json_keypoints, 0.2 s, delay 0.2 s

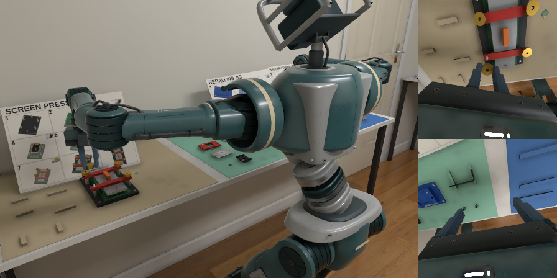R 417 -418 139, -1 1 -100, 0 -100 -1, 110. L 436 511 126, 0 0 -100, -39 -92 0, 24. Base. Camera -516 714 564, 77 -52 -37, -57 -82 -2
{"right": {"points": [418.1, -418.8, 259.4, 417.0, -353.1, 139.8, 417.1, -483.1, 139.0]}, "left": {"points": [436.0, 510.6, 245.7, 427.3, 490.6, 125.6, 444.4, 531.3, 125.7]}, "base": [0.0, 0.0, 0.000]}

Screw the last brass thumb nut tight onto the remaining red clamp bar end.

{"left": {"points": [436.7, 511.4, 224.1, 432.2, 502.2, 104.1, 439.8, 521.0, 104.1]}, "base": [0.0, -0.2, 0.000]}
